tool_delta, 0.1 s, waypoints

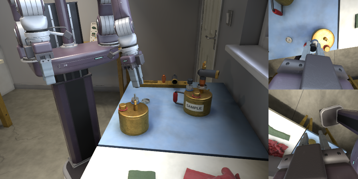R -296 214 583, 0 100 -1, -55 0 84, 38. L -1 302 716, 18 98 -9, -50 1 -86, 23. Base. Camera 486, -2 42 91, 100 5 0

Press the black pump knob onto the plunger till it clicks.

R499500500500499499500 L494513504498500500477 B501500500
